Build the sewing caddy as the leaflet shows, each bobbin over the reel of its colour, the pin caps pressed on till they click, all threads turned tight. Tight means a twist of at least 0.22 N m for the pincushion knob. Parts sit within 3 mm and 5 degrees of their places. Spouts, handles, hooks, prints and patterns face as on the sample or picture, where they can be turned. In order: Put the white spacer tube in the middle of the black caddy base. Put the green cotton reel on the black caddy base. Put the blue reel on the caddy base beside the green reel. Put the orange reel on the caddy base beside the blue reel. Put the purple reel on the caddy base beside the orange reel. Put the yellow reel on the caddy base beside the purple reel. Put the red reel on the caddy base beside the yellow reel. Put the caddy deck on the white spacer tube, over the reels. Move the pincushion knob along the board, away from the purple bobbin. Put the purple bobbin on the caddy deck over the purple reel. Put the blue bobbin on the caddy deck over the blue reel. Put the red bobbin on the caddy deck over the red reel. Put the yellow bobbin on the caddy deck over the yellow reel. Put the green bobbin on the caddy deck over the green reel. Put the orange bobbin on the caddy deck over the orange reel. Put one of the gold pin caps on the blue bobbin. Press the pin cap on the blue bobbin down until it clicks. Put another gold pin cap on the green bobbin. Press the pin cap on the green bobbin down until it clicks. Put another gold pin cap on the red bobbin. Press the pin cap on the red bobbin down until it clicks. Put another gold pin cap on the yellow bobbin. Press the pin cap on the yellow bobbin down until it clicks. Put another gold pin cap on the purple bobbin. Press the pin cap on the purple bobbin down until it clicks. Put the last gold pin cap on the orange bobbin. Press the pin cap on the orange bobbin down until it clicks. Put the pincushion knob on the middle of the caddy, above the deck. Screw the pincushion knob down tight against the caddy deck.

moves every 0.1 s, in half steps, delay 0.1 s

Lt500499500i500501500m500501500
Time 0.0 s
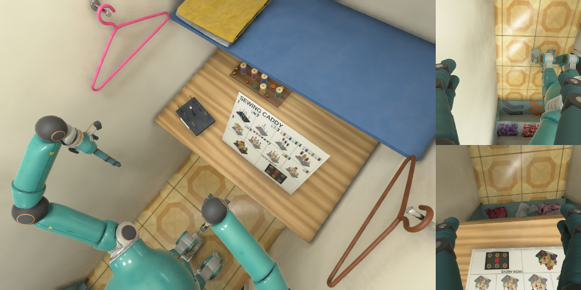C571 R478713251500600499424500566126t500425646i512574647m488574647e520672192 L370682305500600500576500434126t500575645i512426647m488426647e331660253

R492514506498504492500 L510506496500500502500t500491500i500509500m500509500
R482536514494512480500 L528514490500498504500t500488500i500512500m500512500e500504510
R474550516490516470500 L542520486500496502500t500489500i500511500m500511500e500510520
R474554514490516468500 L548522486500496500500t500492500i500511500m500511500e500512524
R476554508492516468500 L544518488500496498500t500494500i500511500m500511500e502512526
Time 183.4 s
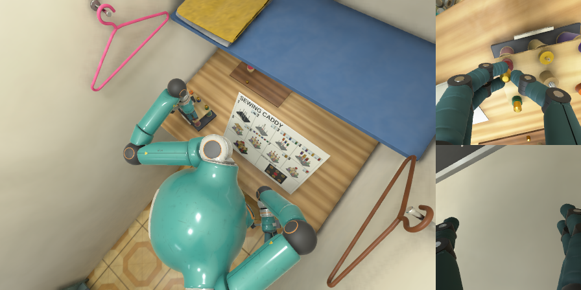C571 R522739210505501400535594503126t500425646i512574647m488574647e536674234 L438734363500600500458500591003t500510645i512491646m488488646e394696306

L499506502495500494500
L499510502494500491500
L499510502496500492500
L499510502
L500508500
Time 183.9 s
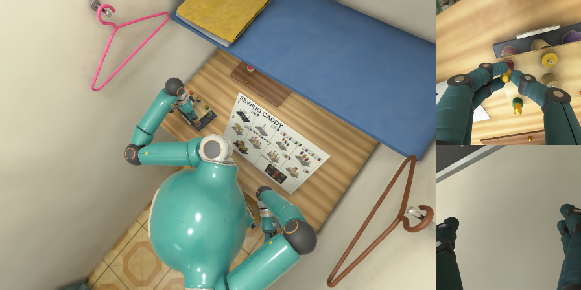C571 R522739210505501400535594503126t500425646i512574647m488574647e536674234 L438736363506600496458506591003t500510646i512492646m488488646e394698306

L500508500
L500508500
L500508500
L500506500
hold
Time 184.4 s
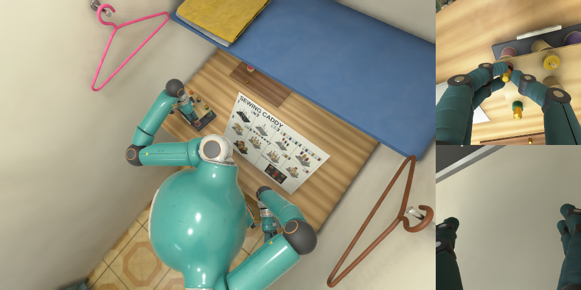C571 R522739210505501400535594503126t500425646i512574647m488574647e536674234 L438738363506600496458506591003t500510645i512492646m488489646e395700305

hold
Lt500494498i500504499m500505498
Lt500499500i500501500m500501500
Lt500501500i500499500m500499500
Lt500502500i500498500m500498500
Lt500504500i500496500m500497500
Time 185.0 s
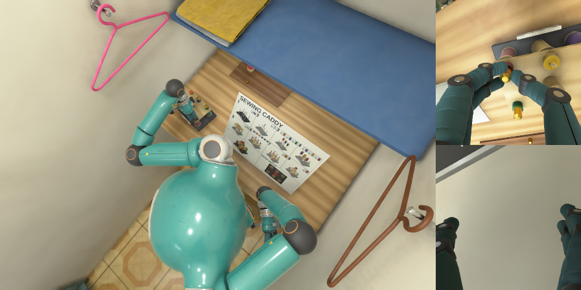C571 R522739210505501400535594503126t500425646i512574647m488574647e536674234 L438738363505600496458506591005t500511646i512491647m488487647e395700305

Lt500506500i500493500m500495500
Lt500507500i500491500m500493500
Lm500496500
Li500497500m500499500
hold
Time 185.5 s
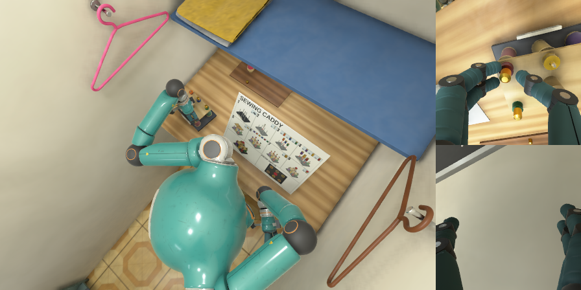C571 R522739210505501400535594503126t500425646i512574647m488574647e536674234 L438738363505600496458506591021t500519646i512482647m488481647e395700305

L500496500
L501488498
L503482495502500501500
L506476487505500506500
L511476481508500510500
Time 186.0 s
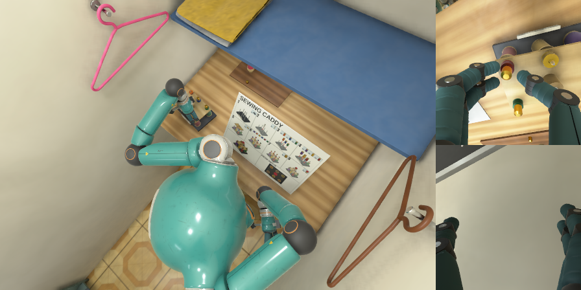C571 R522739210505501400535594503126t500425646i512574647m488574647e536674234 L438736362505600497458505591022t500520646i512481647m488481646e394698305

L513488475
L512502476
L505516489
L500526503
L499528504
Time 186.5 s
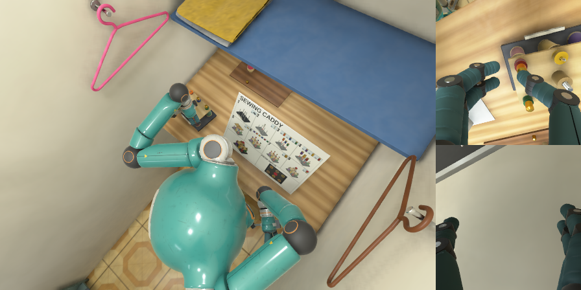C571 R522739210505501400535594503126t500425646i512574647m488574647e536674234 L440734358500600501458499591021t500519645i512481647m488481646e394696302

L500532503
hold
L504528498494500498500t500507504
Lt500508505
Lt500509506
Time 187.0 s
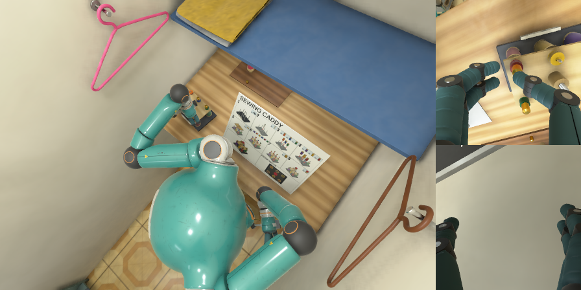C571 R522739210505501400535594503126t500425646i512574647m488574647e536675234 L440735359499600503457497590016t500514642i512481647m488481646e394697303

L503522495t500514506i500497500m500497500
L506510492t500516506
L507498490t500517506e498504499
L503488495t500515505
L503478502t500510502
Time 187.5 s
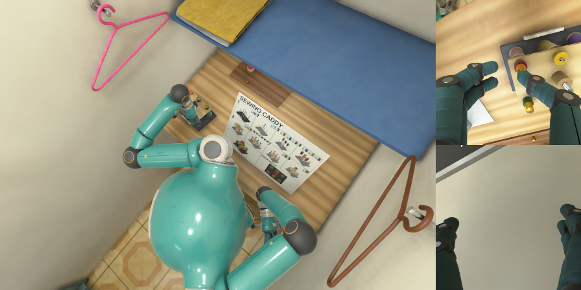C571 R522739210505501400535594503126t500425646i512574647m488574647e536675234 L441734357499600501458498591027t500523646i512479647m488479646e394696302

L511464512t500496498
L523464526t500492497
L548492550500502500500t500492498
L567520569500504500500t500496499
L575532574500504500500e531514624
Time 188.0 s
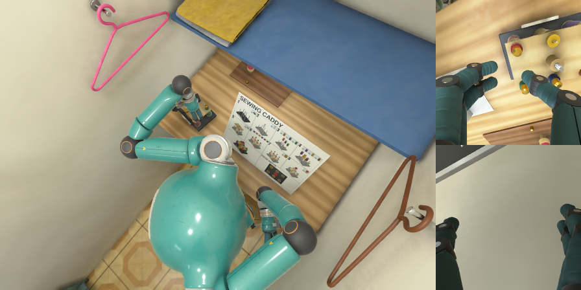C571 R522739210505501400535594503126t500425646i512574647m488574647e536674234 L446728363500600500458500591030t500525646i512478647m488478647e394690314

L575532574
L575534574501502498500
L573536573501504498500
L574536571
L574536571502502501500
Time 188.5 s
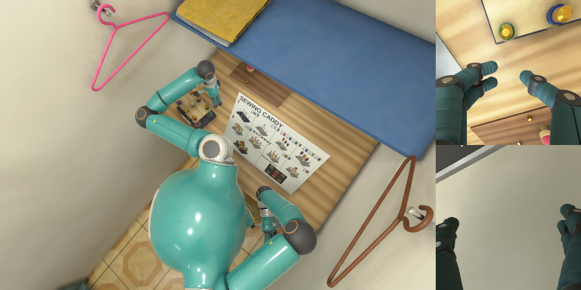C571 R522739210505501400535594503126t500425646i512574647m488574647e536674234 L467738384500600499461501592028t500524646i512478647m488478647e405693345

L576536573502504501500
L576532573
L575528574501502498500
L575526574501504498500
L573522573
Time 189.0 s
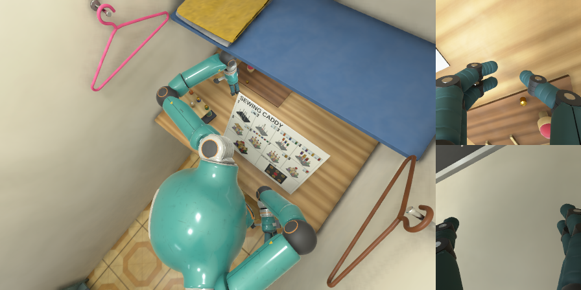C571 R522739210505501400535594503126t500425646i512574647m488574647e536674234 L487747404500600499463501593028t500524646i512478647m488478647e424696367

L568518567503502500500
L555514553503502500500
L538510536
L516504519
L504500505
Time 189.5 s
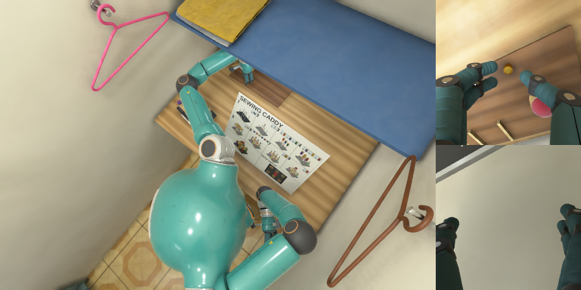C571 R523739210505501400535594503126t500425646i512574647m488574647e536674234 L504752420500600500466500594028t500524646i512478647m488478647e443697378

L500500500
hold
L500506500t500494500i500505500m500505500e501512498
L500520500
L502534501t500494500i500505500m500505500
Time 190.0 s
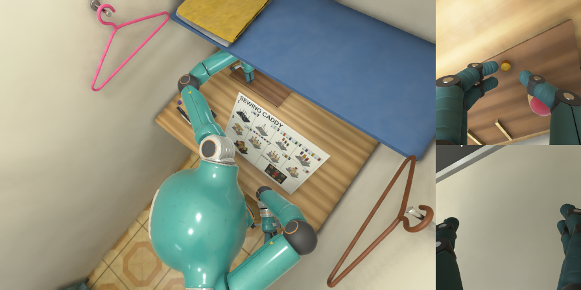C571 R522739210505501400535594503126t500425646i512574647m488574647e536675233 L504753421500600500465500594023t500521646i512480647m488480647e444698378

L502534501t500494500i500506500m500505500
L500528500t500494500i500506500m500505500
L500514500t500494500i500506500m500505500
Lt500494500i500506500m500505500
Lt500499500i500503500m500505500
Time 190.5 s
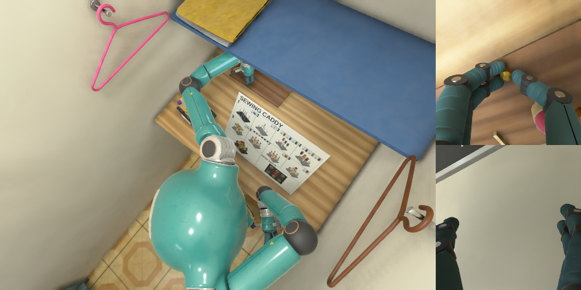C571 R522739210505501400535594503126t500425646i512574647m488574647e536675233 L505760421500600500466500594008t500512646i512488647m488487647e444701378

Lt500497499i500502499m500501500
Lt500493497i500505498m500503498
Lt500489495i500507497m500506497
L497494498t500489495i500508497m500507497
L486472492i500509496m500508497
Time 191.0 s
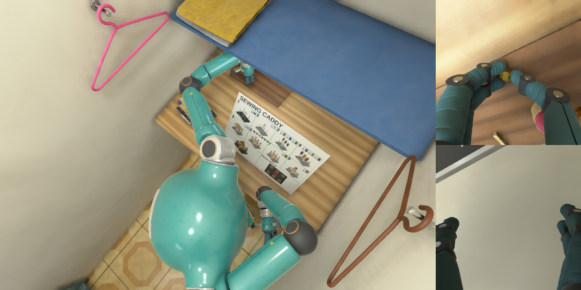C571 R522739210505501400535594503126t500425646i512574647m488574647e536675233 L505760421500600500466500594004t500510645i512489647m488488647e444701378

L471454482500502500500
L446454462
L426462448500502500500i500508497
L417468444500504500500
L417468444
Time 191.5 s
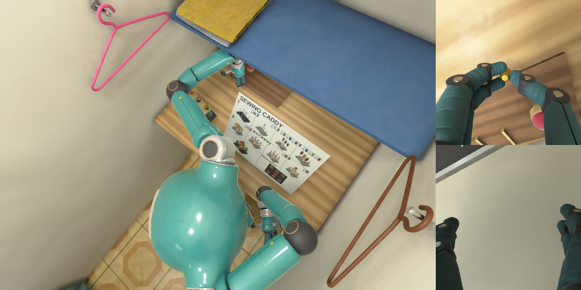C571 R522739210505501400535594503126t500425646i512574647m488574647e536675233 L491749412500600501467499594004t500510645i512490647m488489647e432697372

L417468444497502500500
L417468444497502500500
L416468446
L416468446499504502500e439492423
L415468448
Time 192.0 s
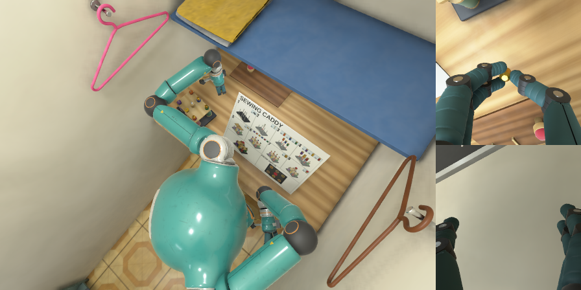C571 R522739210505501400535594503126t500425646i512574647m488574647e536675233 L468740397500600501469499595004t500510645i512490647m488489647e412693354

L413468449498502499500
L414468452498502499500
L413470454499504502500
L410472454499504502500
L410476457e477498414
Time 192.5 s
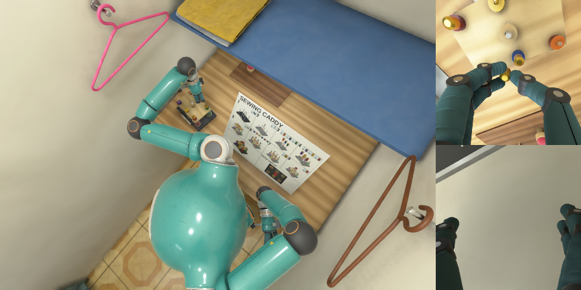C571 R522739210505501400535594503126t500425646i512574647m488574647e536675233 L444731383500600500472500596004t500510645i512490647m488489647e398690330

L417486459500502500500
L431504466
L463528484499502502500
L490538498
L502526501
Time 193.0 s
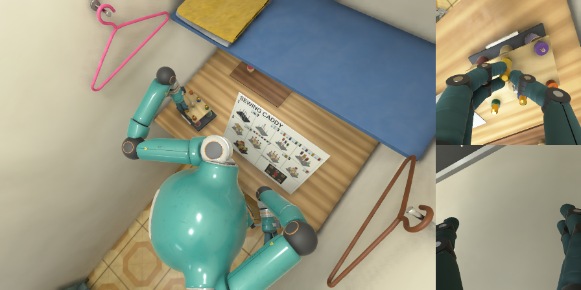C571 R522739210505501400535594503126t500425646i512574647m488574647e536675233 L428732374500600500474500597004t500510645i512490647m488489647e394692311

hold
hold
hold
L500504500497500500500
L502508501494500501500
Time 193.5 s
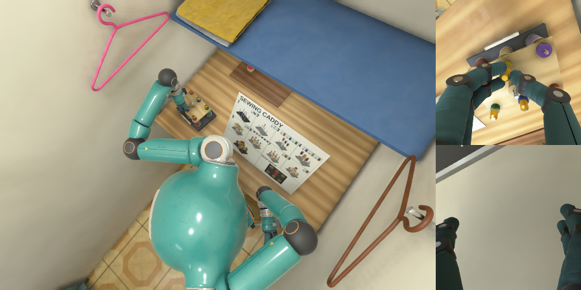C571 R522739210505501400535594503126t500425646i512574647m488574647e536675233 L428734374500600500474500597004t500510645i512490647m488489647e395694310

L500510503494500501500
L499510502
L500508500
L501508498
L500510500
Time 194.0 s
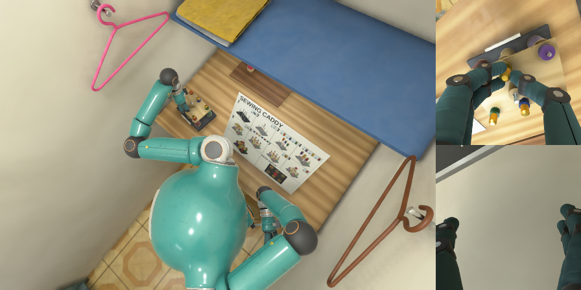C571 R522739210505501400535594503126t500425646i512574647m488574647e536675233 L428737375499600497474503597004t500510645i512490647m488489646e395694312

L500510500
hold
hold
L500500500
hold
hold
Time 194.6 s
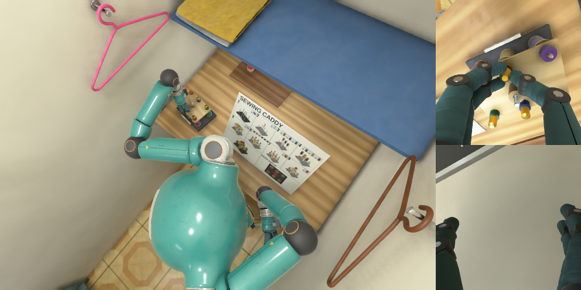C571 R522739210505501400535594503126t500425646i512574647m488574647e536675233 L428738375499600497474503597003t500510645i512490647m488489646e395695312

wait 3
Lt500496498i500504498m500504498
Lt500501500i500501500m500501500
Lt500501500i500498500m500498500
Lt500502500i500497500m500497500
Lt500503500i500496500m500496500
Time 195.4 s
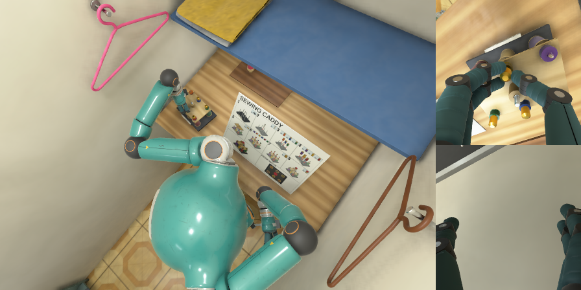C571 R522739210505501400535594503126t500425646i512574647m488574647e536675233 L428738374499600497474503597006t500512646i512489647m488488647e395695312

Lt500508500i500493500m500493500
Li500493500m500493500
Li500496500m500497500
hold
Lm500501500
L500496500
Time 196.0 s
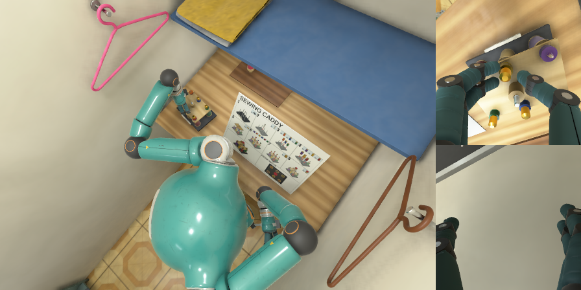C571 R522739210505501400535594503126t500425646i512574647m488574647e536675233 L428738375499600497474503597022t500520646i512481647m488481646e395695312

L501488498
L503482492501500498500
L504478483506500499500
L504480476506500499500
L508490471
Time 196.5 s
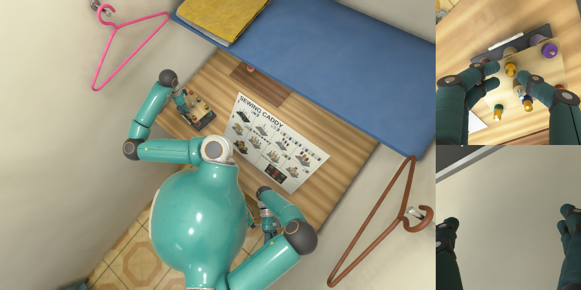C571 R522739210505501400535594503126t500425646i512574647m488574647e536675233 L428734372500600499474501597022t500520646i512481647m488481646e394693310

L507508480
L503522495
L499526504
L500532503t500501501
L502534501
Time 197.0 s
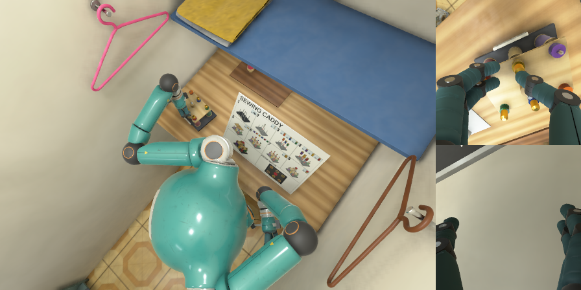C571 R523739210505501400535594503126t500425646i512574647m488574647e536675233 L429735370499600502474498597019t500517643i512481647m488481646e394694306

Lt500504503
L502530497t500505504
Lt500506505
Lt500507505
L503522492t500513506i500497500m500497500
L505508489492500497500t500514506
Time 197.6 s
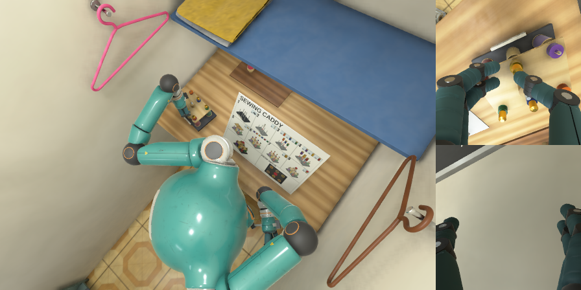C571 R523739210505501400535594503126t500425646i512574647m488574647e536675233 L429735370499600503474497597018t500516643i512481647m488481646e394694306

L504498491t500514505m500497500
L502488497t500512503
L507480507t500508501
L520472521t500496498e501484540
L536478540500498500500t500493497e506488565
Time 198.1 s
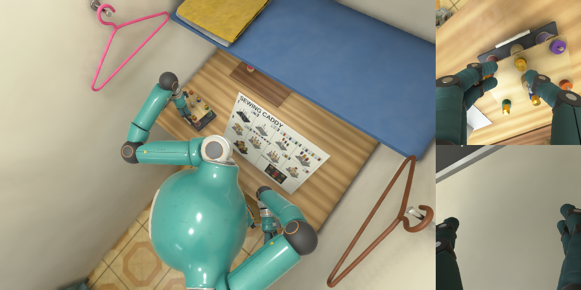C571 R522739210505501400535594503126t500425646i512574647m488574647e536675233 L431731370500600500474500597036t500531648i512478647m488478646e394692306

L554494562t500493498
L567508571500498500500
L573516570500498500500
L572522568500498500500
L573530566500498500500
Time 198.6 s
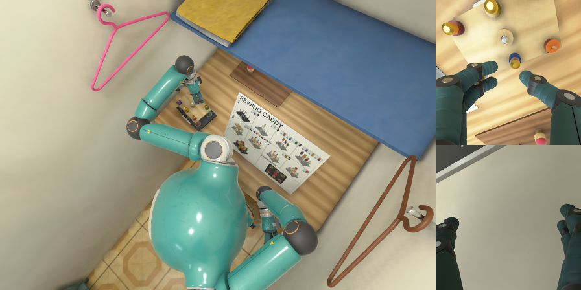C571 R522739210505501400535594503126t500425646i512574647m488574647e536675233 L447732387500600500472500596028t500523646i512478647m488478646e398689329

L574536562501498498500
L575538557501498498500e549524580
L575538557
L575540557502498501500
L576538555502496501500
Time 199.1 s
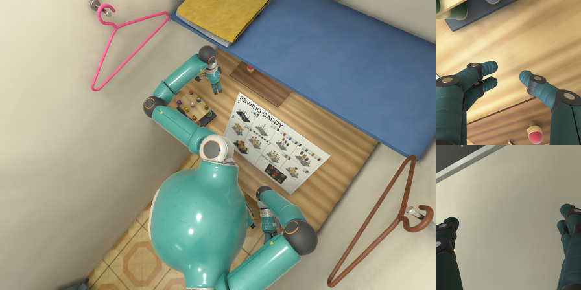C571 R522739210505501400535594503126t500425646i512574647m488574647e536675233 L467742403500600499471501596028t500523646i512478647m488478646e411693353

L578532557
L578528557501498498500
L576522555501498498500
L566516549
L551510538503498500500
